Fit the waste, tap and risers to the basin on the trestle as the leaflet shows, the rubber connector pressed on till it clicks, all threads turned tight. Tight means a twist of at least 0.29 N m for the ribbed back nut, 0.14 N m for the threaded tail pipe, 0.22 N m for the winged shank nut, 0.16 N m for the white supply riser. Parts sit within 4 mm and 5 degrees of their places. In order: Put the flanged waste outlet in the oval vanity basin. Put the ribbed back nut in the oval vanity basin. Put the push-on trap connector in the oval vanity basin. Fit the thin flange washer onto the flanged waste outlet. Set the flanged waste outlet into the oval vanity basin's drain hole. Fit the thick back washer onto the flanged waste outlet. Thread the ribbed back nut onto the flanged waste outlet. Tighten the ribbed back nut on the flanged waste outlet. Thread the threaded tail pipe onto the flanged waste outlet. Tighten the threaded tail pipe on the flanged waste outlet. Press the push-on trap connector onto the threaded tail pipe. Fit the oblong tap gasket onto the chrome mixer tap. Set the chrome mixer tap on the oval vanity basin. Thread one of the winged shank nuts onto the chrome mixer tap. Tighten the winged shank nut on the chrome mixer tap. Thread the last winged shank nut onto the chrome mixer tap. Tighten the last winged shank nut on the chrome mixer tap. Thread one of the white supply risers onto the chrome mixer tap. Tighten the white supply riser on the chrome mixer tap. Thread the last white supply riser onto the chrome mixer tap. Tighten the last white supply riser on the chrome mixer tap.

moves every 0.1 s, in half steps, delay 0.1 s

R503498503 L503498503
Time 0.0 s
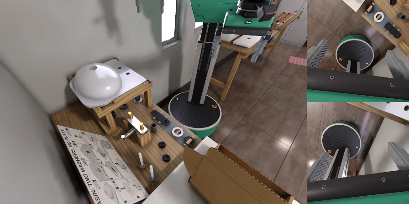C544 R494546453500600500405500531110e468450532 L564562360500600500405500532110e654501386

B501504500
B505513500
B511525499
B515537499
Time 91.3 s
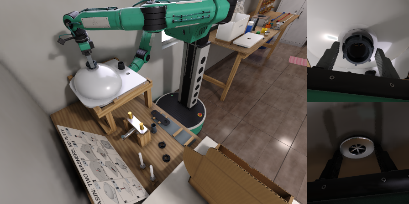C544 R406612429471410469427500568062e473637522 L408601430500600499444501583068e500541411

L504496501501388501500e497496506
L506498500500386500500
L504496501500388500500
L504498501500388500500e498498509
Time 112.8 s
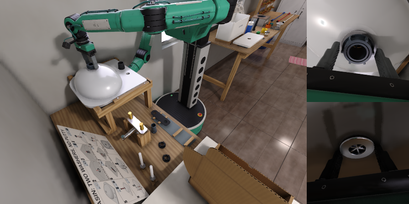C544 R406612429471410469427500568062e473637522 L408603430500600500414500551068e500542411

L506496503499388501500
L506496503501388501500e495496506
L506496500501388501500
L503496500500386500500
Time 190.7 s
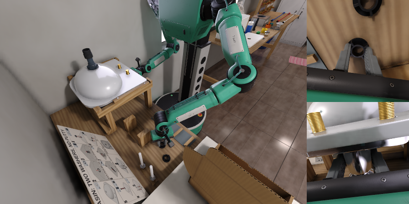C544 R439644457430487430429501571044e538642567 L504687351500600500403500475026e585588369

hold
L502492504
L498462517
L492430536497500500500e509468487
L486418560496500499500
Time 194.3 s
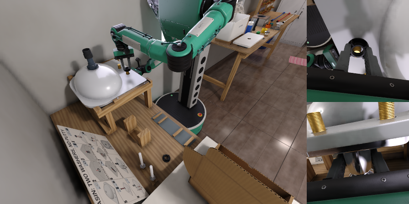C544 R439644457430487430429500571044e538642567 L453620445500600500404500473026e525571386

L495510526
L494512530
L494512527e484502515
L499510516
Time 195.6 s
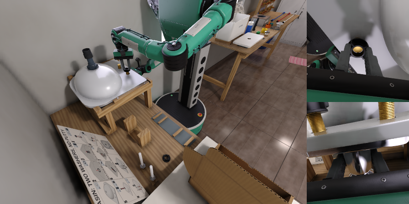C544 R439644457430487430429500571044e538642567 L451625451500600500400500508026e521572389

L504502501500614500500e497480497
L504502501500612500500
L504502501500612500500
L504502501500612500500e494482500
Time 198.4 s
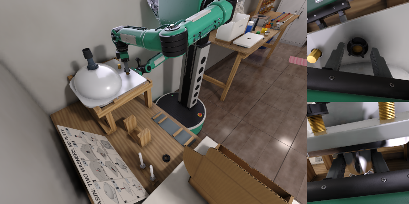C544 R439644457430487430429500570044e538643567 L451624451500600500527500404050e519557388

L503506503499410499500
L504502501497392500500
L504498501499390501500
L503498500500390500500e504512498
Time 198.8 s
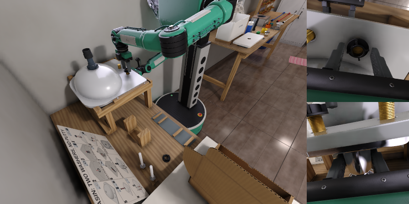C544 R439644457430487430429500571044e538642568 L451625451500600500575500434050e518558388

L501498501500388500500
L503498503500388500500
L503498503500390500500e500508500
L503498500499390501500
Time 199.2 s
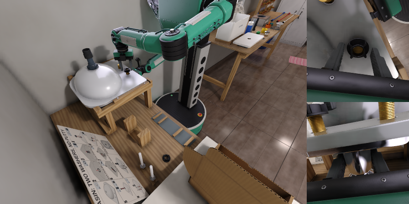C544 R439644457430487430429500571044e538642568 L451625451500600500599500513050e519561388

L503496503499390499500
L503498503500390500500
L503498503500390500500e501512501
L504498501500388500500
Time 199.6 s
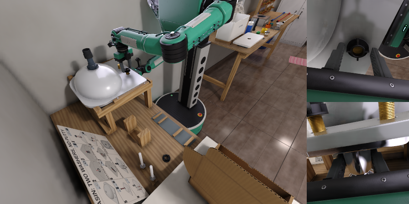C544 R439644457430487430429500570044e538642567 L451625451500600500555500583050e519563388

L504496501500388500500
L504498501500390500500
L503498500500390500500e499512504
L503498503500390500500
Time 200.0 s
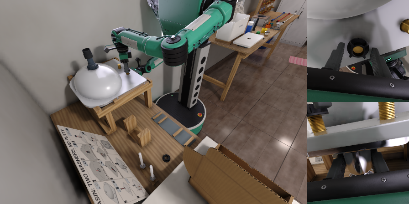C544 R439644457430487430429500570044e538642568 L451625451500600500473500596050e520567389

L503496503499390501500
L503498503499390501500
L503498503500388500500e502518504
L504498501500388500500
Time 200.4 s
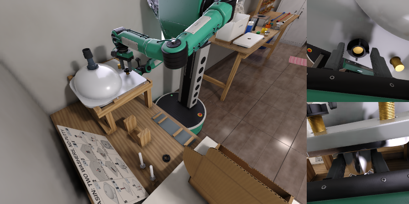C544 R439644457430487430429500571044e538642568 L451626451500600500410500543050e521571389

L504496501500398500500
L503498503500438500500
L501498501500478500500
hold
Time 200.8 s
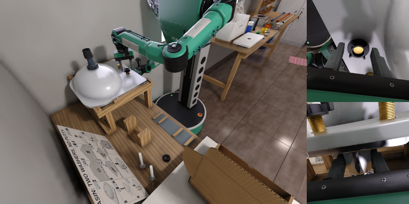C544 R439644457430487430429500570044e538642568 L451626451500600500403500474050e521574390

hold
L504496501499502501470
hold
L504498501500500500500
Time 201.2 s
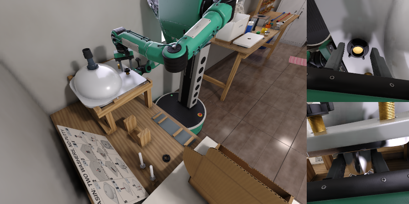C544 R439644457430487430429500570044e538642568 L451626451500600500404500473040e521574390

hold
L504498501500508500500
L504498501500548500500e497486497
L504498501500590500500
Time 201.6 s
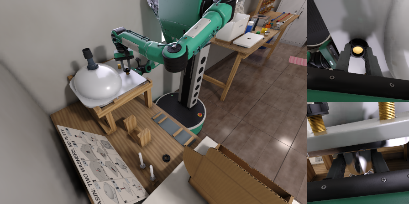C544 R439644457430487430429500570044e538642568 L451625451500600500403500475026e521574390

L504498501500606500500
L504498501500610500500e496482499
L504498501500612500500
L504498501500610500500e496480499
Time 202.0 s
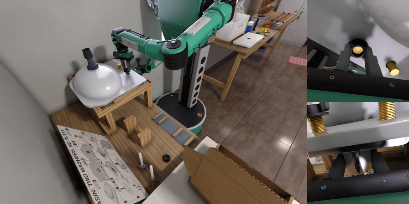C544 R439644457430487430429500570044e538642568 L451626451500600500413500549026e521570389

L504498501500610500500
L504498501500612500500
L504498501500612500500e496482499
L504498501500610500500
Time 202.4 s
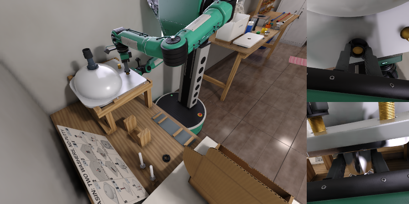C544 R439644457430487430429500570044e538642568 L451626451500600500480500598026e520566389

L504498501500610500500
L504498501500612500500e497486500
L504498501500612500500
L504498501500610500500
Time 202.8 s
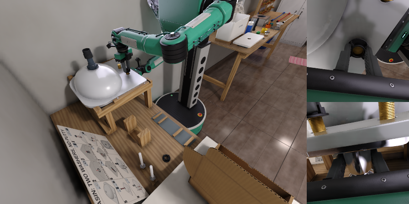C544 R439644457430487430429500570044e538642568 L451626451500600500561500579026e519563388

L504498501500610500500e496486502
L504498501500610500500
L504498501500612500500
L504498501500612500500
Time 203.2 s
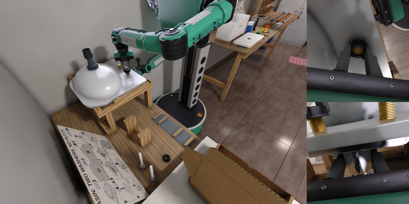C544 R439644457430487430429500570044e538642568 L451626451500600500600500506026e519560388

L504498501500610500500e496486502
L504498501500610500500
L504498501500612500500
L504498501500604500500
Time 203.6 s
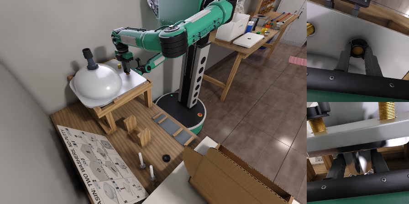C544 R439644457430487430429500570044e538642568 L451626451500600500570500428026e518557388

L504498501500564500500
hold
hold
L504496501500500500500
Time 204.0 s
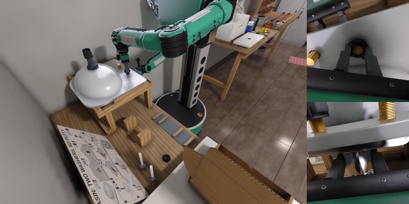C544 R439644457430487430429500570044e538642568 L451626451500600500527500404026e518557388

L504496501500500500524
hold
hold
L501498501
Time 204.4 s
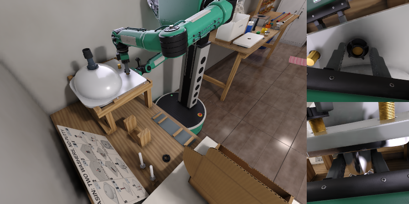C544 R439644457430487430429500570044e538642568 L451626451500600500527500404050e518557388

L501498501500492500500
L503498503500452500500e499500501
L504498501500410500500
L504498501500394500500
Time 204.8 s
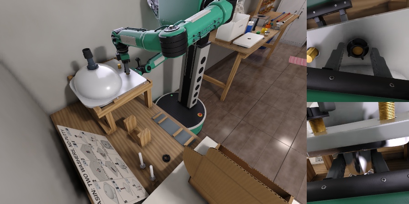C544 R439644457430487430429500570044e538642568 L451626451500600500542500409050e518557388

L504498501500390500500e499508501
L501498501499390499500
L501496501499390499500
L503498503499388501500
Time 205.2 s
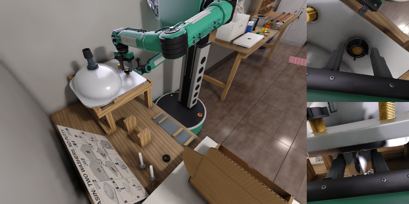C544 R439644457430487430429500570044e538643568 L451626451500600500596500471050e519559388

L504498501499388501500
L504498501500390500500e501510501
L503498503500390500500
L503496503500390500500
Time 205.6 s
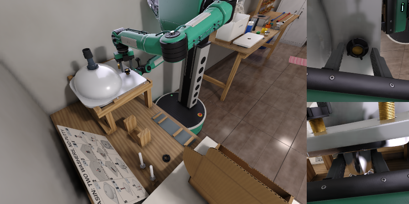C544 R439644457430487430429500570044e538643568 L451627451500600500585500553050e519562388

L503498503500388500500e501514501
L503498500500388500500
L504498501500390500500
L504496501500390500500
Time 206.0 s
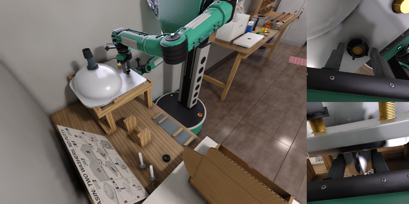C544 R439644457430487430429500570044e538642568 L451627451500600500515500599050e520565388

L503496503500390500500e500512503
L503498503500390500500
L501498501500388500500
L503498500499388499500
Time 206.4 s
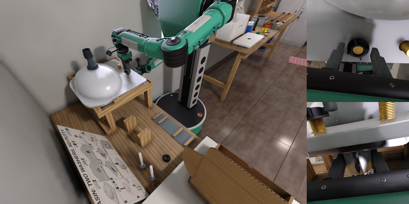C544 R439644457430487430429500570044e538642568 L451626451500600500435500576050e520568389

L504498501499390499500e502516504
L503498503499390501500
L503498503499398501500
L503498503500438500500
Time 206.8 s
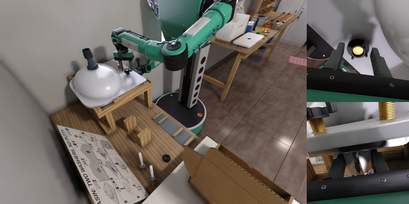C544 R439644457430487430429500570044e538642568 L451626451500600500401500511050e521573390

L503496500500478500500
hold
hold
L503498503499502501470
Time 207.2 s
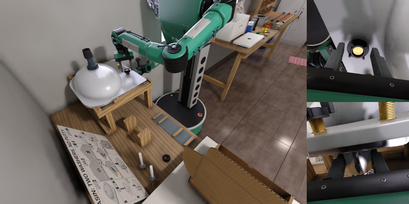C544 R439644457430487430429500570044e537642568 L451626451500600500404500472050e521575390

hold
L503498503500500500500
hold
L504498501500508500500
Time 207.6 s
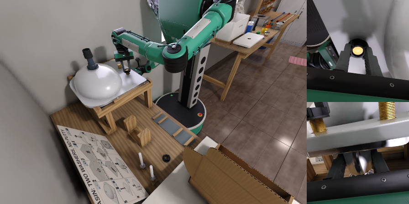C544 R439644457430487430429500570044e537642568 L451627451500600500404500473026e521575390

L504498501500548500500e498486496
L504498501500590500500
L504498501500608500500
L504498501500610500500e498480496
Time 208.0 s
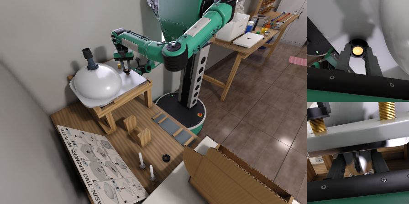C544 R439644457430487430429500570044e538642568 L451627451500600500400500509026e521573390

L504498501500610500500
L504498501500610500500
L504498501500610500500e496482499
L504498501500612500500
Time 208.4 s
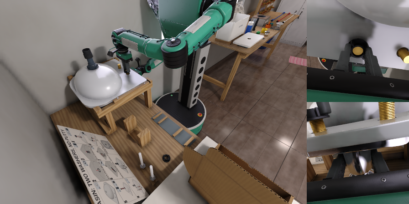C544 R439644457430487430429500570044e537642568 L451627451500600500441500581026e520569389

L506498503500612500500
L506498503500610500500e494480500
L504498501500610500500
L504498501500612500500
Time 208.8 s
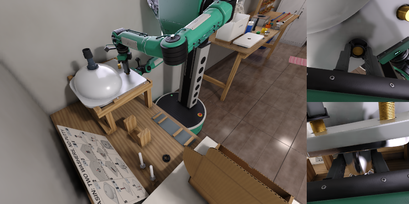C544 R439644457430487430429500570044e538642568 L451627451499600500522500598026e520564388

L504498501500612500500
L504498501500610500500e496486502
L504498501500610500500
L504498501500612500500
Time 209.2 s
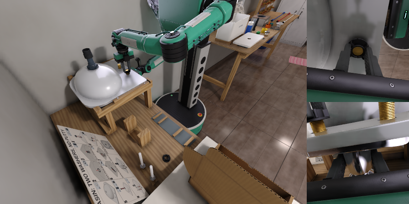C544 R439644457430487430429500570044e538642568 L451627451500600500588500547026e519562388

L504498501500612500500
L504498501500610500500e496486502
L504498501500610500500
L504498501500612500500
